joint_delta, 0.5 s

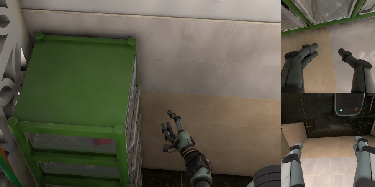R joints 12 121 139 -60 77 132, 314 -326 410, 0 0 -100, 0 100 0, 126, tips 0 -75 146, 12 74 147, -12 74 147. L joints -6 18 72 -106 -30 -63, 548 490 62, 86 50 -8, 19 -17 97, 50, tips 0 34 146, 12 -33 147, -12 -33 147. Torso joints 613. Camera -358 495 1476, 58 6 -81, 9 -100 -1

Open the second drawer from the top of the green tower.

R500500500500500500500 L520441464619314450499t500500500i500500500m500500500
